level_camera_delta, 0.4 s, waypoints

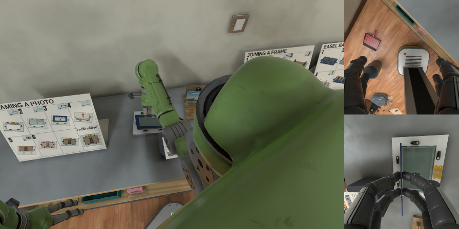R -114 695 483, -4 98 -21, -9 21 97, 0, tips 18 -7 146, 18 7 147, -18 7 146, -18 -7 146. L -352 602 5, 0 100 0, 67 0 75, 126, tips 18 74 147, 18 -74 147, -18 -74 147, -18 74 147. Base. Head -48 55. Camera 808, 0 82 57, 100 0 0

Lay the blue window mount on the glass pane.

R503504500501500498501t500509496i500486494m500488495r500512495 L500500500 B500500500 E501500
